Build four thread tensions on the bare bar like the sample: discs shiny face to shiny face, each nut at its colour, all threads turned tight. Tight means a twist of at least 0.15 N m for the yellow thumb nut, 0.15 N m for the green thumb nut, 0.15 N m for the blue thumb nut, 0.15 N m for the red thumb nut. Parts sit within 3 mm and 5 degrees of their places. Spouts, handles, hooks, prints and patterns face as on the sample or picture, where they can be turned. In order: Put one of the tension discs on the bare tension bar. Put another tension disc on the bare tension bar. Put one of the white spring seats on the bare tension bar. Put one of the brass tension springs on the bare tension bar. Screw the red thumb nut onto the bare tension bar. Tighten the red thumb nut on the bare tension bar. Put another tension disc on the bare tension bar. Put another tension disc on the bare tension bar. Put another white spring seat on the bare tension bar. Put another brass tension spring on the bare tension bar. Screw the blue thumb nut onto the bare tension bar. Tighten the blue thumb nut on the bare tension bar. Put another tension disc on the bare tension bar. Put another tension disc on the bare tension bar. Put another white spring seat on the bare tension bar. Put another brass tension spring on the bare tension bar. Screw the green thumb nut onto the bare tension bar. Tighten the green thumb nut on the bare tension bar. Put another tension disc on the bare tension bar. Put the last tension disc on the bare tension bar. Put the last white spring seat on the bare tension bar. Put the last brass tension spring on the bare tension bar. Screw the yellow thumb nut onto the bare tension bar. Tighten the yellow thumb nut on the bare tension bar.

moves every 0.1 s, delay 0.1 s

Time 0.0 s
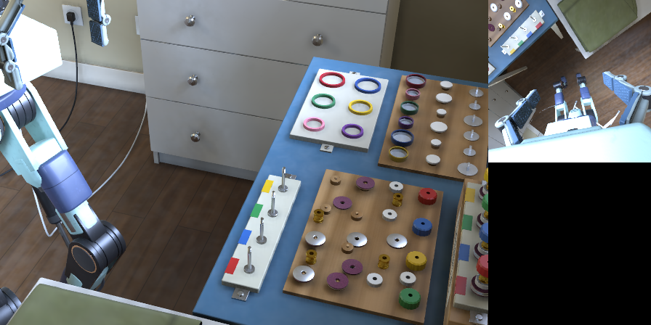C539 R432636469500600501435501424138e381549538

hold
B503502500
B512506500
B524511500
B535516500
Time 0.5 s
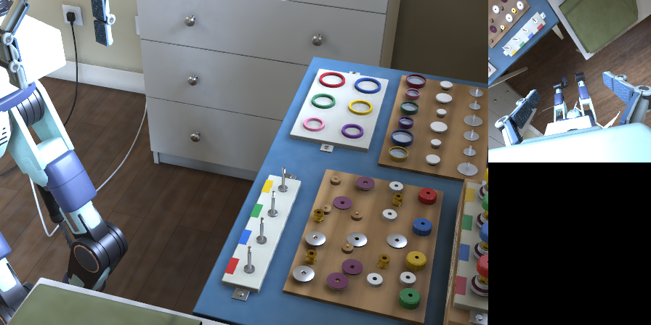C539 R435636468501600500435501424138e383549537

B544521500
B550525500
B554526500
B556527500
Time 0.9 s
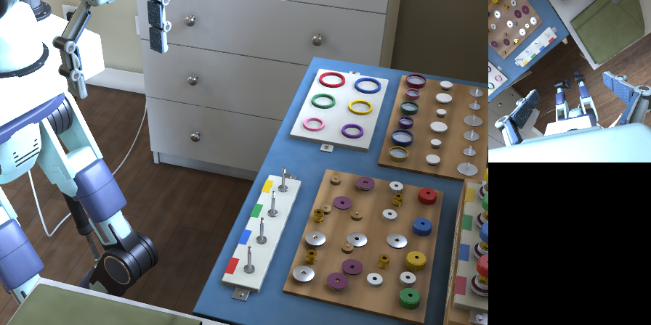C539 R457636462500600501435501424138e403549532

B554526500
B550524500
B543520500
B535517500
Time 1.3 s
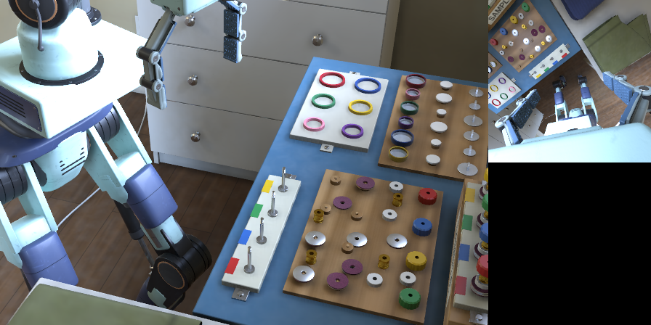C539 R482636456500600501435500424138e429549526

B525512500
B513506500
hold
hold
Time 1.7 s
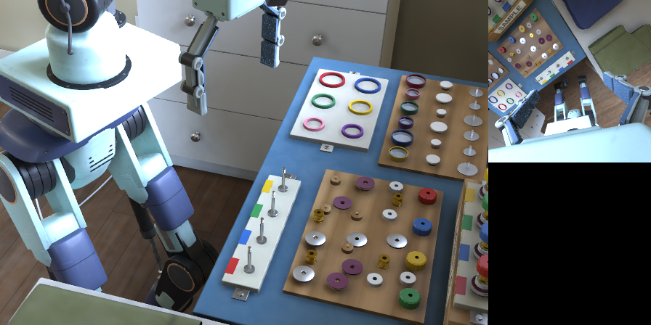C539 R493636453500600501435500424138e442549522

hold
hold
hold
hold
R505503502500498500500
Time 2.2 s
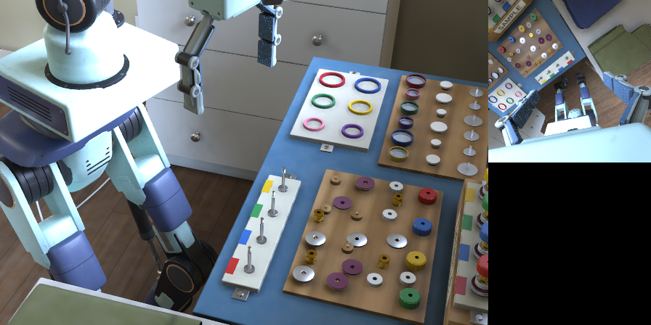C539 R492636453500600501435501424138e441549522

R510507504500496500500
R518514507500495500500
R525520509500495500500
R532528511500494500500
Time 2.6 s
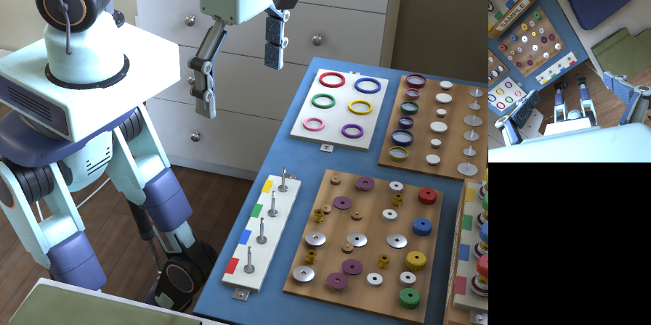C539 R496639455500600501439501421138e444549522

R536533513500493500500
R535537513499493500500
R535540513499492499500
R532542512500492499500
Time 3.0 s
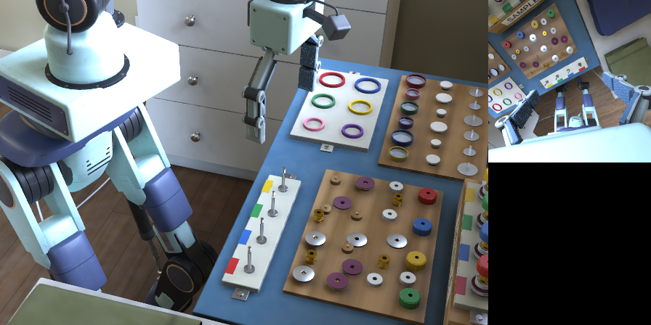C539 R511653459499600500447500415138e457552521

R529544511500492499500
R527544510500493499500
R524542509500493499500
R520537506500494499500
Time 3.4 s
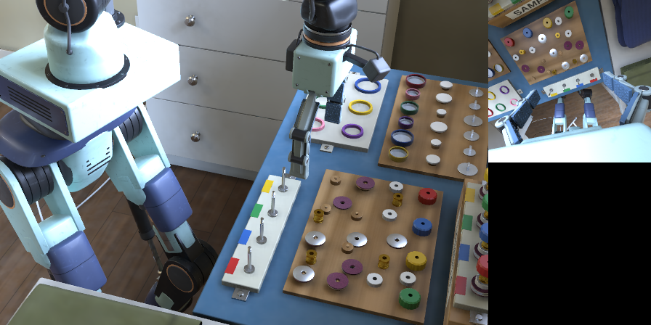C539 R524672464499600500457500410138e471559518

R515529505500495499500e520513499
R509520504500495499500
R506513503499495499500
R502506501
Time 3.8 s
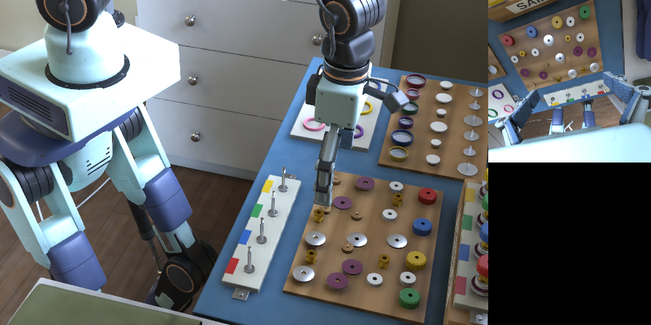C539 R531686466499600500465500406138e481565517

R501502500
hold
hold
hold
hold
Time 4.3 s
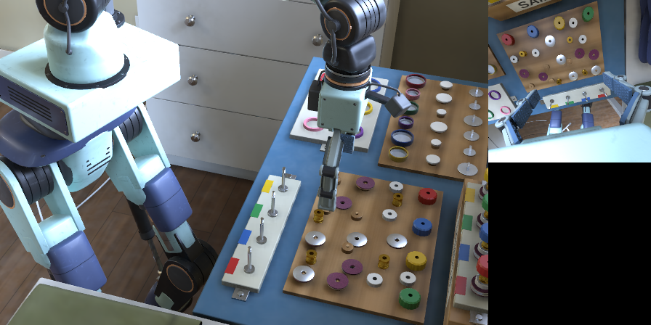C539 R532688466500600500467500405138e482566517

hold
R504501501500500500460
R509503501500500500460
R516507501500500500460
R522511501500500500460
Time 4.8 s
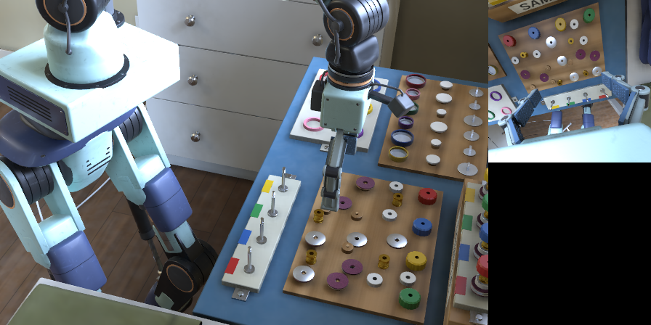C539 R534688467500600500467500405129e483567516

R529515501500500500460
R535518502500500500460
R537523502500500499460
R535526502500501499470
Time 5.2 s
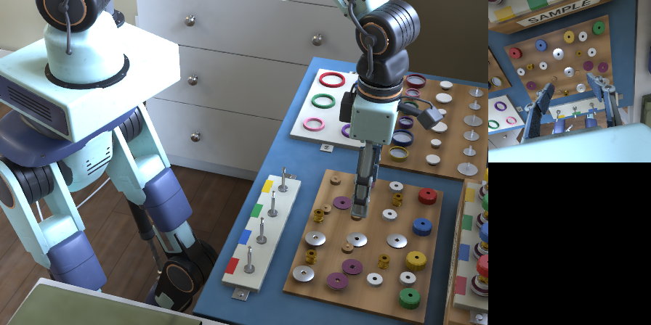C539 R546694467499600500467500405073e492575515

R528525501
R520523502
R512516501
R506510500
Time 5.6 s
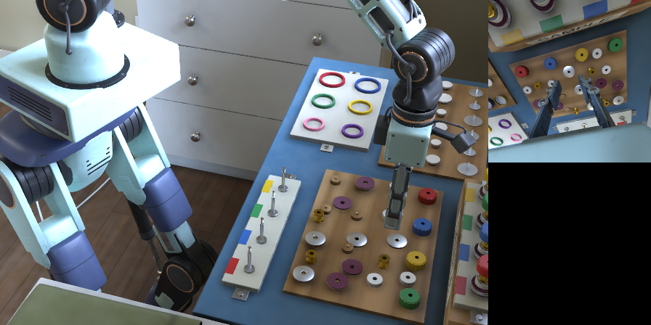C539 R559705467499600500467500406043e501587512

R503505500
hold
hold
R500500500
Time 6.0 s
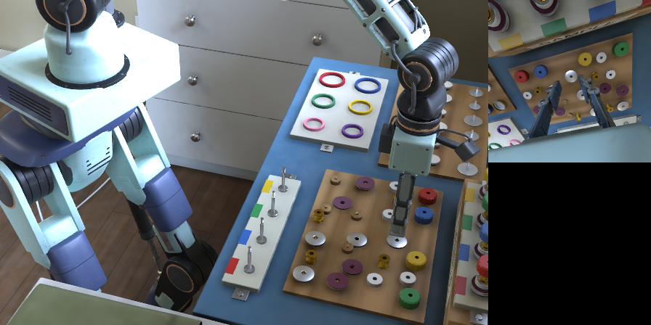C539 R561708467500600500467500406043e503590512

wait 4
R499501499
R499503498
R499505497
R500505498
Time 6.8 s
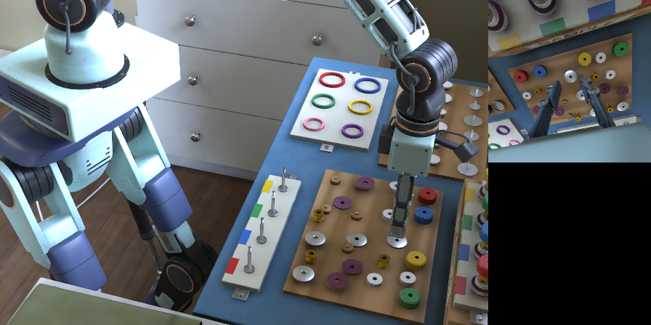C539 R560709467500600500467500406043e503590512

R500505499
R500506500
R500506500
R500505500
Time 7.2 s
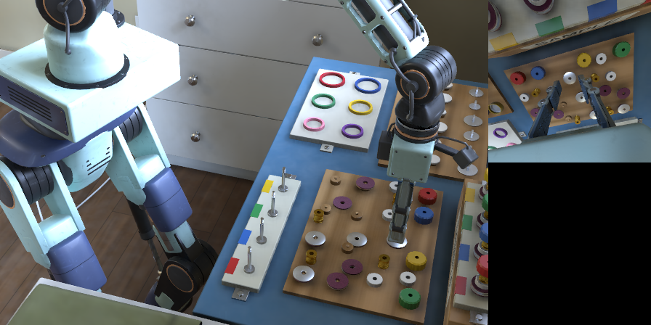C539 R560711466500600500467500406043e503591511

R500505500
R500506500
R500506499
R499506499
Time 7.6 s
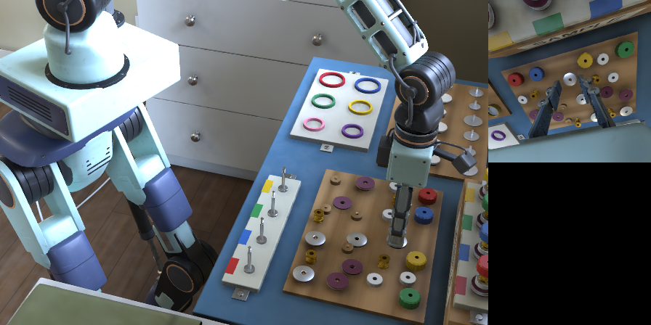C539 R560714466500600500467500406043e504592510

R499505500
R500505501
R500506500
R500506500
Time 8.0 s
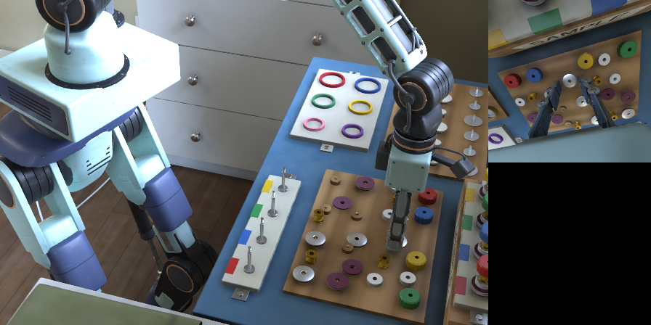C539 R560716466500600500467500406043e505594510

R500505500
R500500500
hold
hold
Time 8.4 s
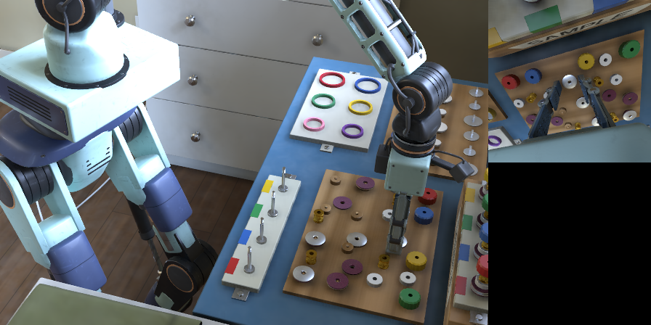C539 R560717466500600500467500406043e505594510

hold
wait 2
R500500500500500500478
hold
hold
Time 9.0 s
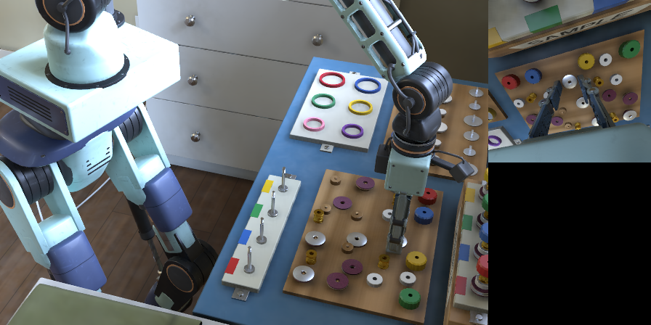C539 R560717466500600500467500406036e505594510

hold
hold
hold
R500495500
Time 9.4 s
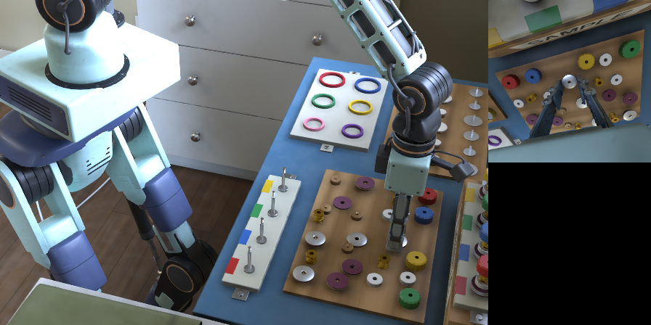C539 R560717466500600500467500406033e505594510

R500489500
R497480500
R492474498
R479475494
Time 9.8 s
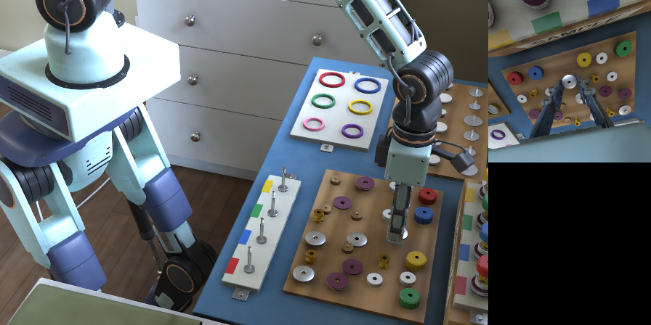C539 R559711466500600500467500406033e503591510

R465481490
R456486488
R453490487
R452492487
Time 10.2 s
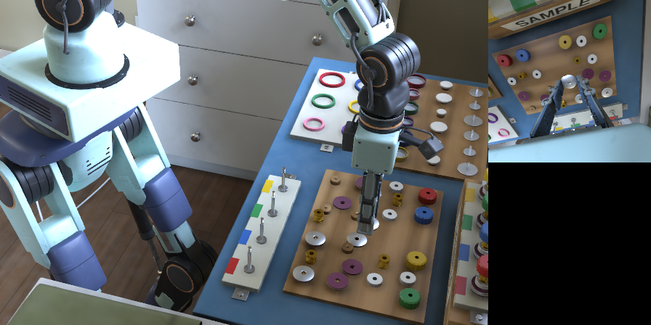C539 R543703462501600500467500406033e494579510

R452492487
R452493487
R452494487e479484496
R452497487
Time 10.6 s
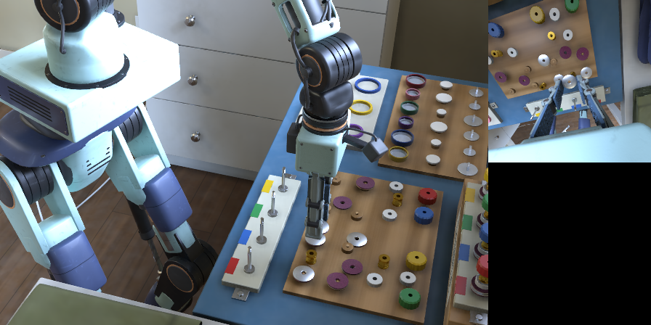C539 R522700457501600500467500406033e483570507

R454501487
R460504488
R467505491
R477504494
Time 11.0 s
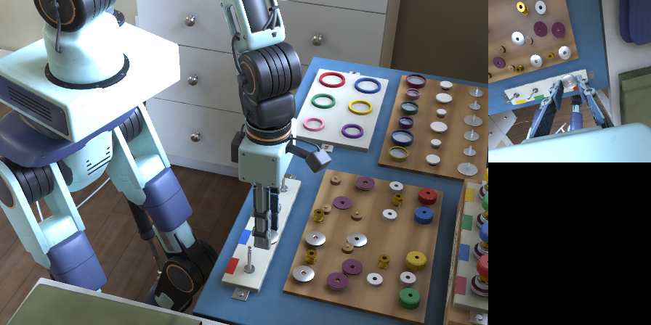C539 R503701453501600500467500406033e475565504

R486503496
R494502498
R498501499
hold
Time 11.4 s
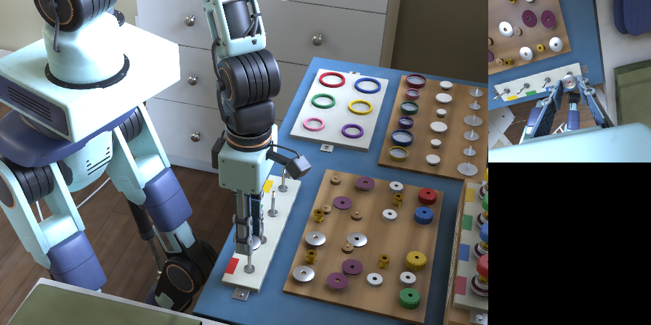C539 R497702451500600500467500406033e472564502

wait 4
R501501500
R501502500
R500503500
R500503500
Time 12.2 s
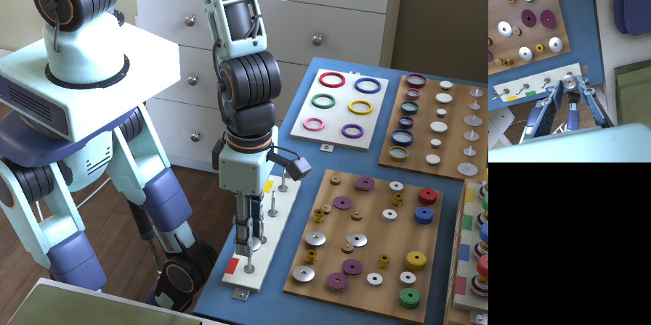C539 R497702451500600500467500406033e473564501

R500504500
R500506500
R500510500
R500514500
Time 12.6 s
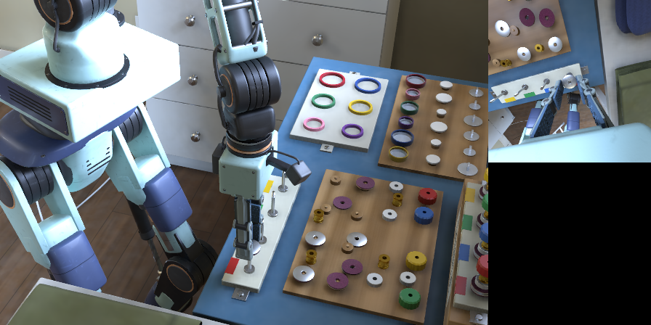C539 R497705451500600500466500406033e473565500

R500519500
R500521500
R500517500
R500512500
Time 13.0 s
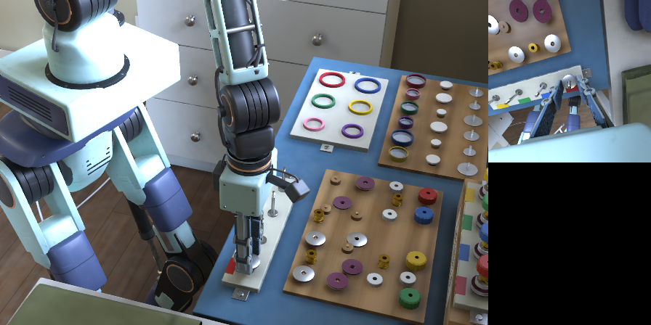C539 R497713451500600500467500406033e477569496

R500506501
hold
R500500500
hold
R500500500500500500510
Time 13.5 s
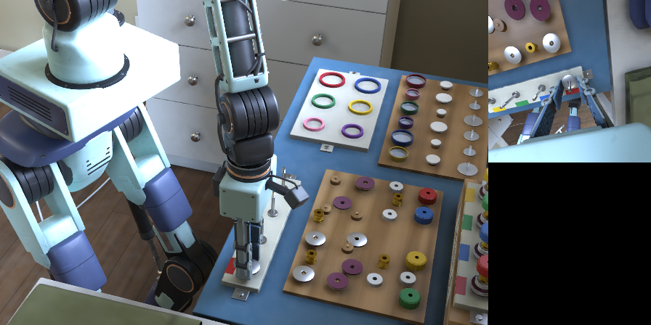C539 R497715451500600500467500406033e478571494

hold
hold
hold
hold
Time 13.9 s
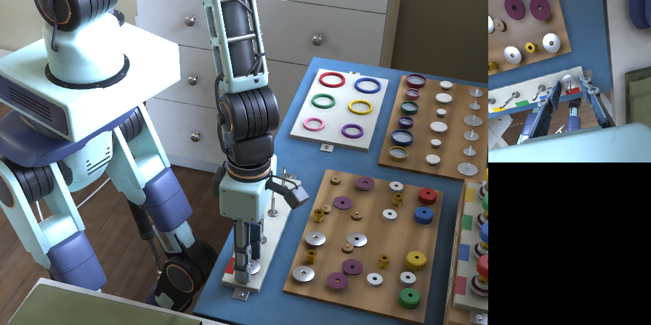C539 R497715451500600500467500406043e478571494

hold
R501495500
R501489500
R501481499
R503474499
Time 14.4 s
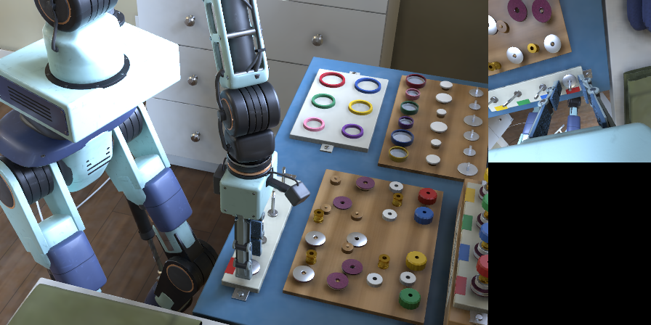C539 R497713451500600500467500406043e477570496

R512469497
R522471495e501495514
R535485492e514507507
R544501490e524518497
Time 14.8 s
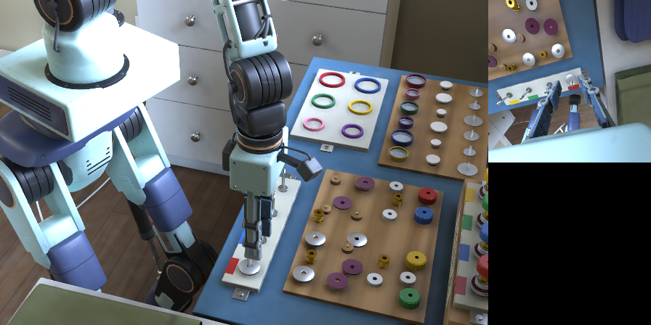C539 R502701450500600500467500406043e475565502

R546513489e528525492
R544517490e527527491
R538517492e523526492
R530515494e518522493
